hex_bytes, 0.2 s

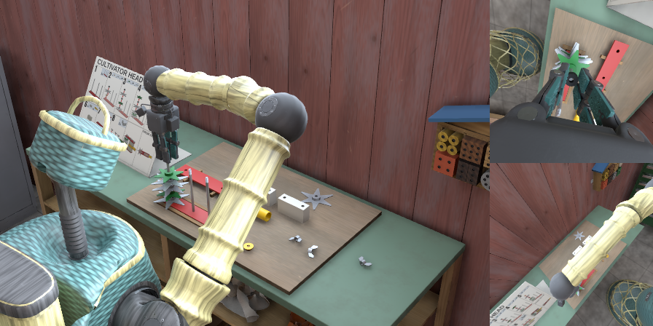R -257 1009 1637, 0 100 0, 66 0 75, 19. Camera 1194, -2 54 84, 100 3 0

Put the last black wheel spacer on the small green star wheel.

801802845800800800E54
